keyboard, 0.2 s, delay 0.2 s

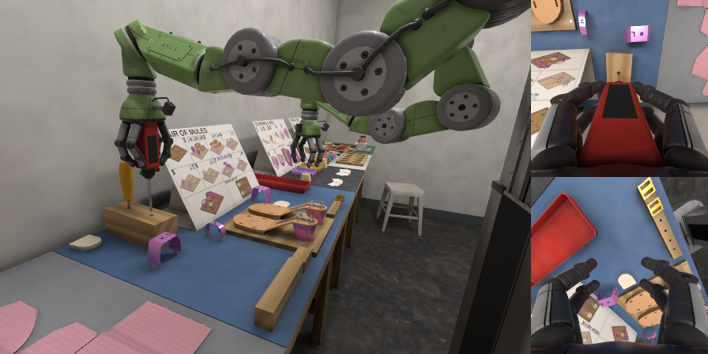R 155 193 967, 0 100 0, 51 0 -86, 62, tips 18 -39 147, 18 39 147, -18 39 147, -18 -39 146. L -275 138 624, -1 100 -1, -47 -1 -88, 35, tips 18 24 146, 18 -26 146, -18 -26 146, -18 24 146. Base. Camera 347, 1 26 97, 100 -4 0

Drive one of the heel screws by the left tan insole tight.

L> r2 s1 x15
